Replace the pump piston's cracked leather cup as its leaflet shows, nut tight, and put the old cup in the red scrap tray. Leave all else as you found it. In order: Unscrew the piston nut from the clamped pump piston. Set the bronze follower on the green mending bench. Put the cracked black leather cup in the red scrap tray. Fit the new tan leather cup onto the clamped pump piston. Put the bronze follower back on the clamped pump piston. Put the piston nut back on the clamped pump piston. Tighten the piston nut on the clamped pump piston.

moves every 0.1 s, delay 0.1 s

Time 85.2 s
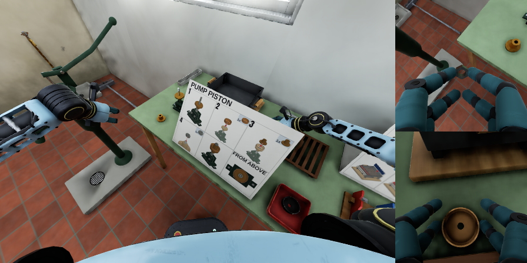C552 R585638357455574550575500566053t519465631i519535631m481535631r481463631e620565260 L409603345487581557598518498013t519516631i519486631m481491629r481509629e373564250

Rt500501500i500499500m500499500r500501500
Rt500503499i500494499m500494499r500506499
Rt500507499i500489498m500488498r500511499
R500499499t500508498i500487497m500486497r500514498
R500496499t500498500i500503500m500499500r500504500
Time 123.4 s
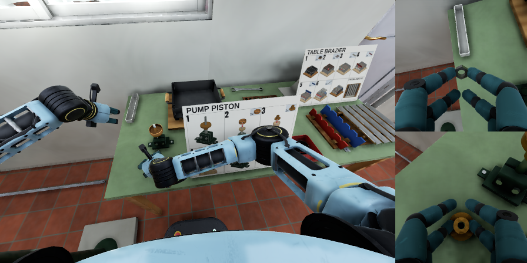C552 R449637310454575547572500570005t519489629i519510629m481517631r481483631e549587300 L410604345487581557598518498013t519515630i519486631m481491629r481509629e374564250

R501499499t500504498i500492496 Li498506498
R501497499t500501500i500498500m500485494r500515494 Li498506498
R501493500t500494502i500508503m500495498r500505498 Li498506498
R501487500t500493503m500496499r500504499 Li498506498
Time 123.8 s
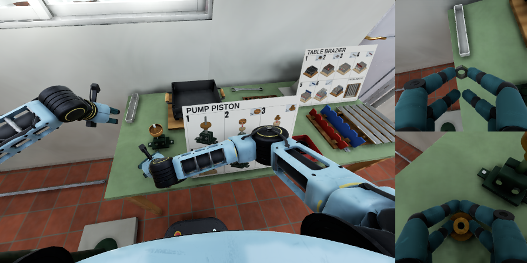C552 R449636310454575547571500570000t519492628i519505627m481517631r481484631e549587300 L410604345487581557598518498013t519515630i519486631m481491629r481509629e374564250

R501482500t500497501i500504501m500492497r500507497 Li498506498
R501476500t500504498i500494497m500485494r500515494 Li498506498
R500476499t500509496i500488494m500480491r500520491 Li498506498
R500480499t500507497i500489496r500519492 Li498506498
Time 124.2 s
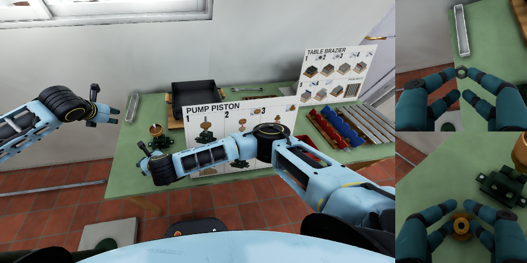C552 R449630310454575547571500570002t519490628i519507627m481517631r481484631e549584301 L410604345487581557598518498013t519515630i519486631m481491629r481509629e374564250

R500487499i500494498 Li498506498
Rt500497501i500503502m500490496r500510496 Li498506498
Rt500494503i500509504m500496499r500504499 Li498506498
R501499499 Li498506498
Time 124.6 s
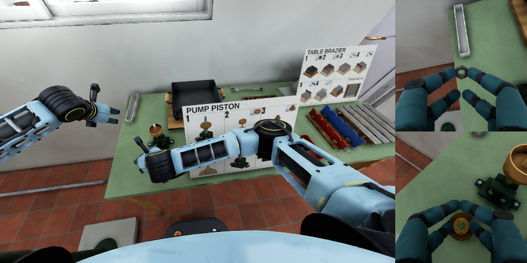C552 R449626310454575547571500570000t519490628i519505627m481517631r481483631e549582302 L410604345487581557598518498013t519515630i519486631m481491629r481509629e374564250

Rt500501500i500500499m500489496r500511496 Li498506498
Rt500507497i500490495m500481493r500518493 Li498506498
Rt500508496i500488494m500480492r500519492 Li498506498
Rr500519492 Li498506498
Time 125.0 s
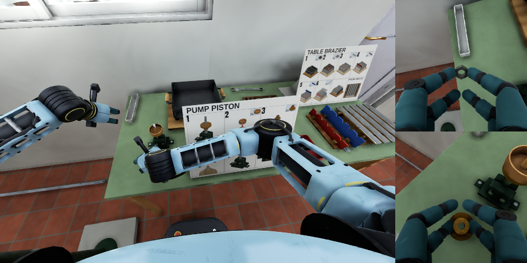C552 R449626310454575547571500570000t519491628i519505626m481517631r481483631e549582302 L410604345487581557598518498013t519515630i519486631m481491629r481509629e374564250

R501496500t500501500i500498500m500485494r500515494 Li498506498
R501491500t500494502i500508503m500495498r500505498 Li498506498
R501480503500503500500t500494503i500509504m500496499r500504499 Li498506498
R501469506500507500500t500497501i500505502m500493498r500507498 Li498506498
